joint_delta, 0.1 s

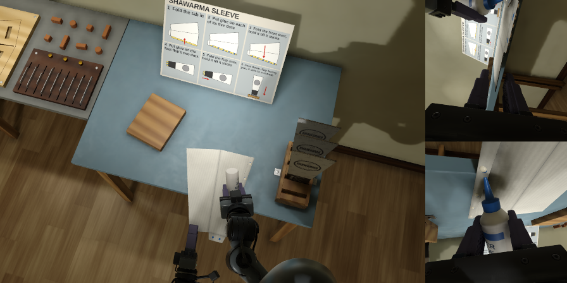R joints 2 -3 -43 95 46 -50 -9, 511 -8 836, 72 5 -70, -7 100 0, 39. L joints -15 20 -50 84 47 21 112, 396 120 782, 99 -16 0, 0 1 -100, 26. Torso joints 456. Base. Camera 205 59 2091, 35 -1 -94, -3 -100 0

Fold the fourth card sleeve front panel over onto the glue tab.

R477500452528572509465462 L499500500500500500500500 B500500500
